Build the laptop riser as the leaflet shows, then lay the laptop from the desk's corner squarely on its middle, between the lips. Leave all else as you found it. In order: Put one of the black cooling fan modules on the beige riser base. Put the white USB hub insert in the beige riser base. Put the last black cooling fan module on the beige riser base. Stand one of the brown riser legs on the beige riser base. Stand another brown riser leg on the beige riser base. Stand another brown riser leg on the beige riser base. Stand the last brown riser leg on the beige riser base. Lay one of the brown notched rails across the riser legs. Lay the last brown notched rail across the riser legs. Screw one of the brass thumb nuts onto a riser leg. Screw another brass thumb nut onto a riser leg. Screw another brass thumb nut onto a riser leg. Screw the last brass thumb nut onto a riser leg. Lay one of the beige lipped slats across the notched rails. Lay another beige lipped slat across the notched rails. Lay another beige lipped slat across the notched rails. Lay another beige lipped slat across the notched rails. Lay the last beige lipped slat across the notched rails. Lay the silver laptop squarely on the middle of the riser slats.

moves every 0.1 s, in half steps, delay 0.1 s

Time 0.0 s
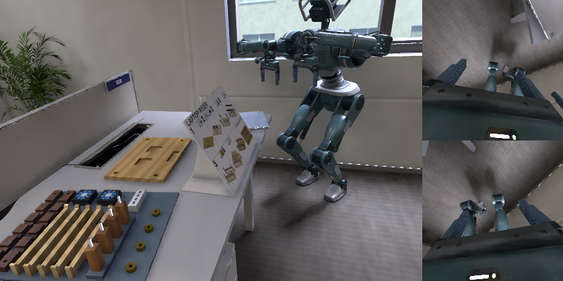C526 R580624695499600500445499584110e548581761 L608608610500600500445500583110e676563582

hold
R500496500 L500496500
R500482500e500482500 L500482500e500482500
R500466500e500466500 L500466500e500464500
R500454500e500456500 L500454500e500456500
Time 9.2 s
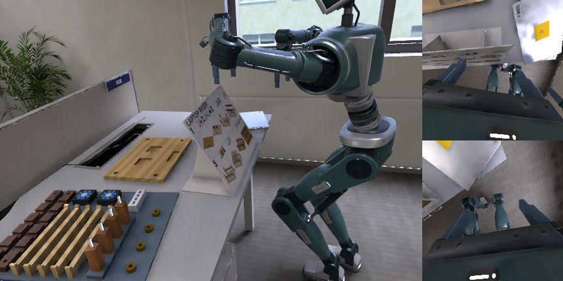C526 R583603604500600501561499579110e635559656 L511579550500600500561500579110e508539477

B476538461
B476538461
B476538461
B477536463
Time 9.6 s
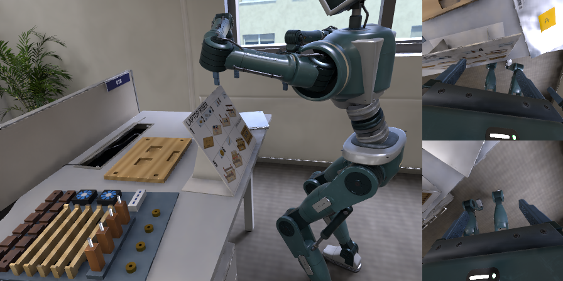C526 R589603591500600501569499572110e645559640 L512579545500600500569500572110e502539473

B478534465
B480532468
B481529470
B483526473
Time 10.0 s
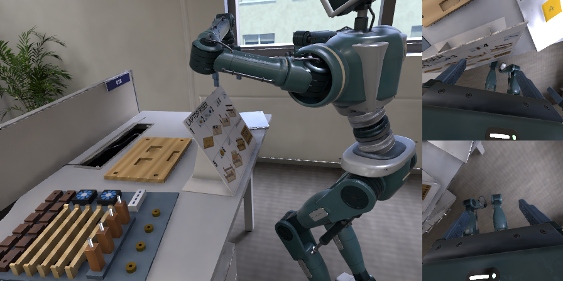C526 R594603577500600501576499564110e655559619 L512579539500600500576500565110e495539469

B485523476
B487520479
B489516483
B492512488
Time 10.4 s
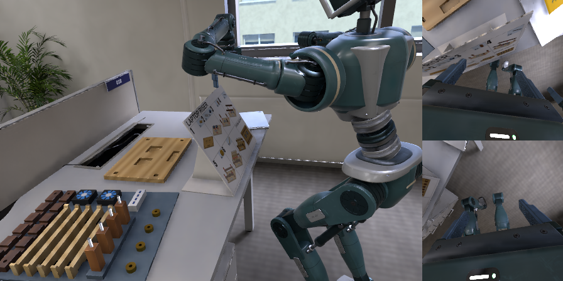C526 R597603568500600501581499559110e661559604 L512579536500600500581500559110e490539467

B495507492
B498503496
hold
hold
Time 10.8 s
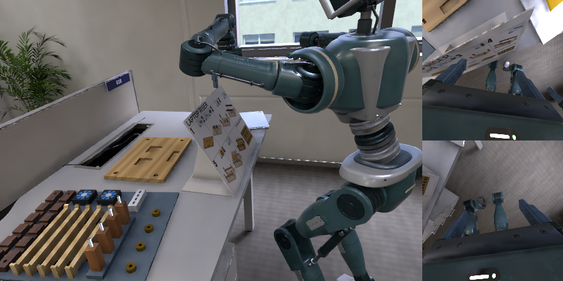C526 R597603565500600501582499557110e663559599 L513579535500600500582500557110e488539466

hold
hold
B499502498
B496506493
B491512487
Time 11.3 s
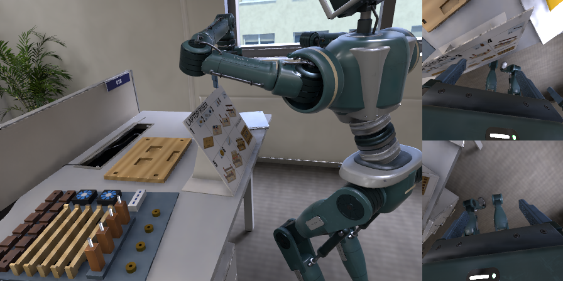C526 R597603565500600501582499557110e663559598 L513579535500600500582500557110e488539466

B487518481
B484522476
B482526471
B480530467
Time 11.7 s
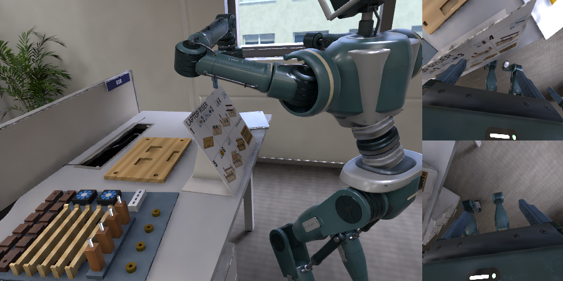C526 R599603556500600501586499551110e666559588 L513579532500600500586500552110e484539465

B478534464
B476536462
B475536460
B475536460
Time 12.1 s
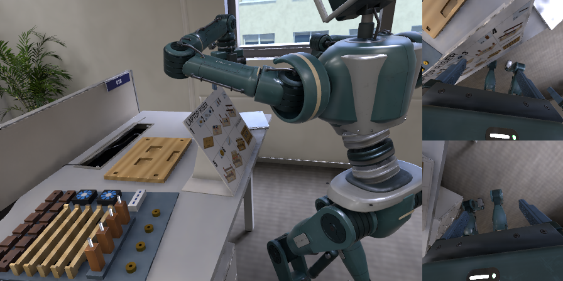C526 R601603541500600501591499541110e671559565 L512579526500600500591500542110e477539463

B476536461
B477534463
B479532465
B481528469
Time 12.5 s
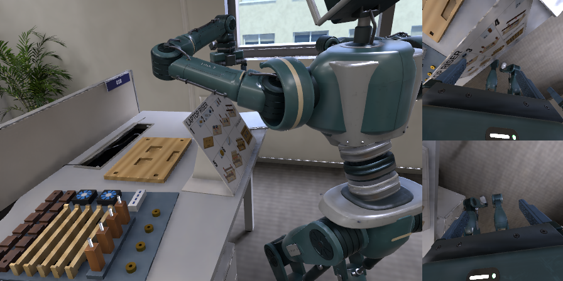C526 R601603523500600501596499529110e674559535 L512579520500600500596500529110e467539462

B483524473
B486520478
B489515483
B493509490
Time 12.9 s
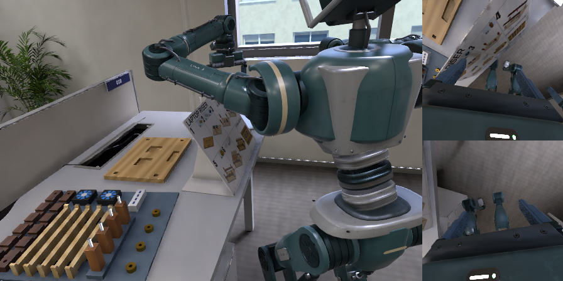C526 R601603513501600501597499522110e674559520 L511579517500600500597500522110e462539463

B497504496
hold
hold
hold
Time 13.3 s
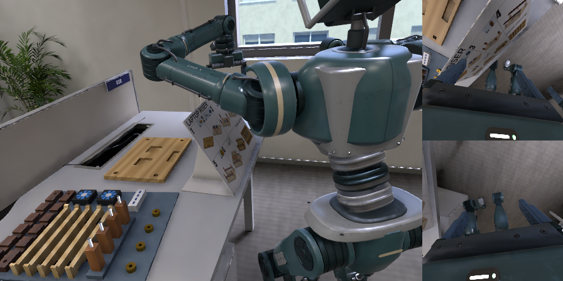C526 R600603513501600501598499522110e674559519 L511579517500600500598500522110e461539462

hold
L483504489500492500500
L464510477500482500500
L442512461500472500500
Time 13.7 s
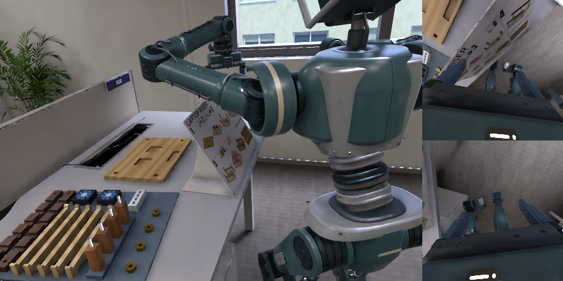C526 R600603513501600500598499522110e674559519 L507580514500600500596500528110e459540459

L423510449500462500500
L409504439500456500500
L400500432500452500500
L399498430500448500500
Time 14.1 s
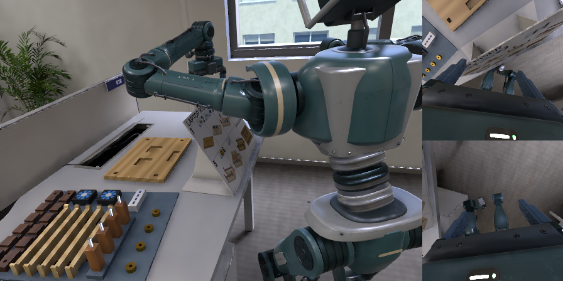C526 R600603512501600500598499522110e674559519 L488581502501600500582499557110e451547439

L399500430498448501500
L398512431498450501500
L399524433500452500500
L401534434500452500500
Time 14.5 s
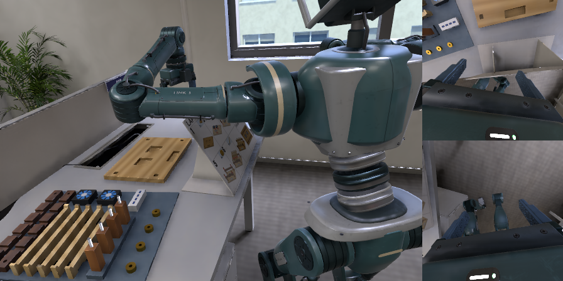C526 R600603512500600500598499522110e674559519 L465584487501600501554499584110e449556419

L402538435498452501500
L404540434498452501500
L405540436498452501500e517534440
L405542436498452501500e517530449
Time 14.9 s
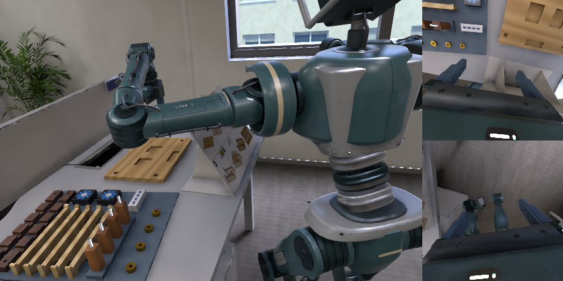C526 R600603512500600501598499522110e674560519 L444593472501600500520500598110e452563403

L405542436500452500500e517524456
L405542436501452502500e516520463
L405544436499452503500
L403542437498454501500
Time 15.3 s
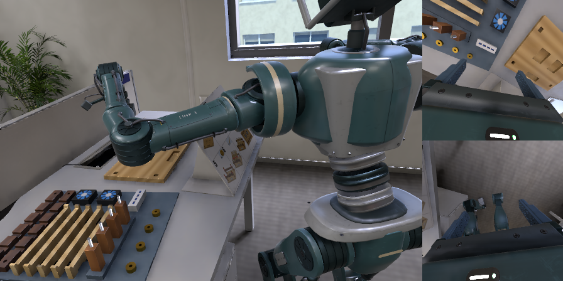C526 R600603512501600501598499522110e674559519 L425601460501600500487500599110e455567396

L406542438500454500500
L414538445501458502500
L426532454501464502500
L445522467499474503500e496502509
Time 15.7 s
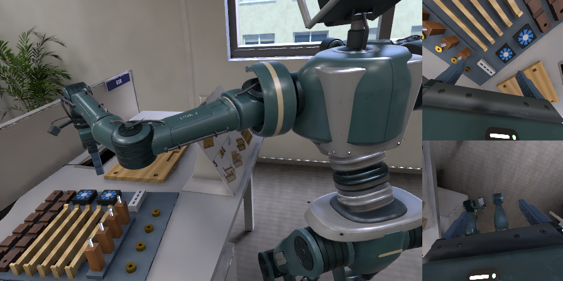C526 R600603512501600501598499522110e674559519 L404611445501600500453500588110e456567393

L464514481499484503500
L483506494501492502500
hold
hold
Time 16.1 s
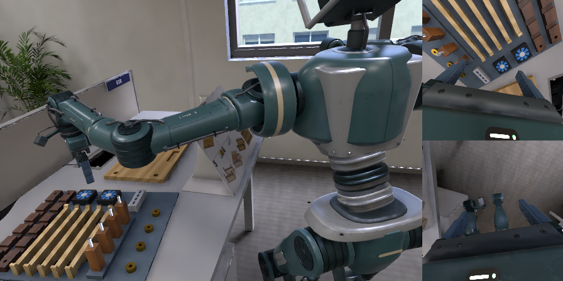C526 R600603512501600501598499522110e674559519 L399613443500600500446500584110e455568394

hold
hold
L500500500
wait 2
L500510509500510500464
L504524519500520500500
L505538529500532500500
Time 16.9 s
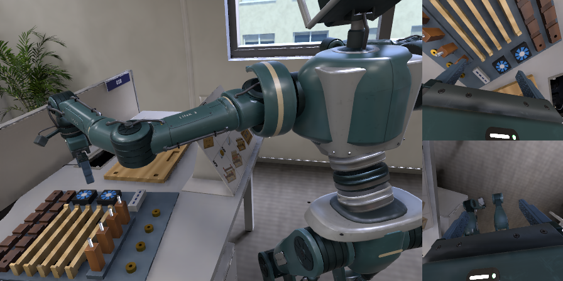C526 R600603512501600501598499522110e674559519 L399614444500600500450500587106e455568395

L505548538500542500500
L507556546500552500500
L509560550500556500500
L507558546500550500500
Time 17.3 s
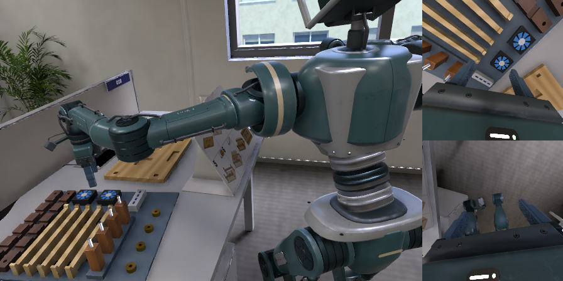C526 R600603512501600501598499522110e674559519 L400624451500600500477500597075e453566399

L505550538500542500500
L504536528500532500500
L504522519501522502500
L502510508501510502500
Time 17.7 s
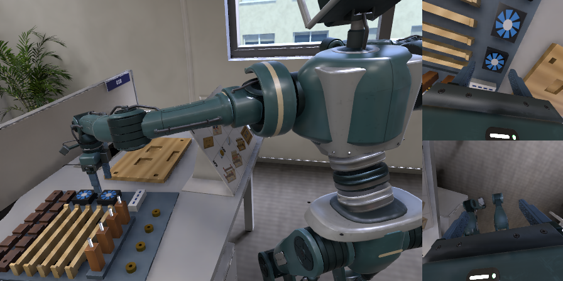C526 R600603512501600501598499522110e674559519 L402635460500600499510501600074e451564406

hold
L500500500
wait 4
L500514500
L503528501
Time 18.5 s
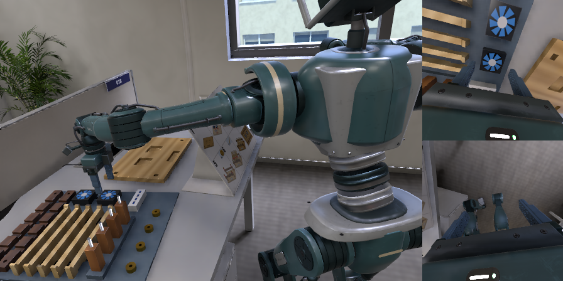C526 R600603512501600501598499522110e674559519 L402636461500600500514500599074e451563407

L503540501
L502544499
L502538499
L500526500500502500475
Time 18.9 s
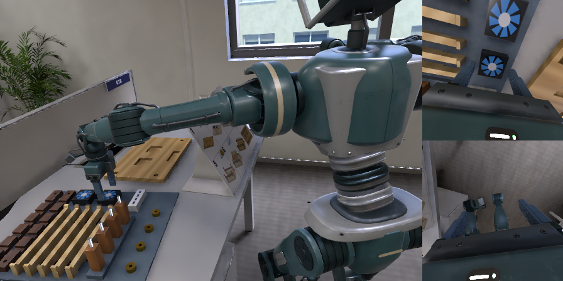C526 R600603512501600501598499522110e674559519 L403644461500600500514500599074e450563409

L500514500
hold
hold
hold
